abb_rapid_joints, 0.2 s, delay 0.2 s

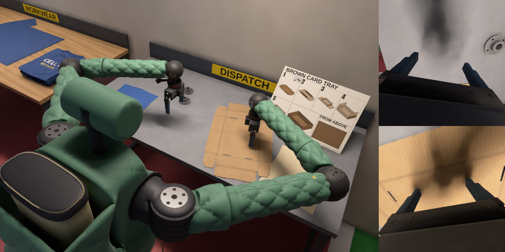R joints 84 44 -88 100 85 -89 -55, 800 -202 23, 0 0 -100, -94 -35 0, 110. L joints 88 50 -85 115 90 -94 -25, 701 197 104, 0 0 -100, 100 0 0, 110. Torso joints 546. Base. Camera -316 -544 1054, 64 41 -65, 55 -83 2
T_ROB_R: MoveAbsJ [83.8,44.4,-87.6,100.4,84.8,-88.8,-54.8], vmax, fine, tool0;
T_ROB_R: g_MoveTo 110.0;
T_ROB_L: MoveAbsJ [88.0,50.0,-84.8,115.2,89.8,-93.6,-24.9], vmax, fine, tool0;
T_ROB_L: g_MoveTo 110.0;
Set_torso [545.6];
Set_base [0.0,0.0,0.0];

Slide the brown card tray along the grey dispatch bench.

T_ROB_R: MoveAbsJ [83.7,44.4,-88.3,100.4,84.6,-88.0,-54.7], vmax, fine, tool0;
T_ROB_L: MoveAbsJ [87.8,50.0,-84.9,115.2,89.6,-93.5,-24.9], vmax, fine, tool0;
Set_torso [547.8];
Set_base [0.0,0.1,0.0];
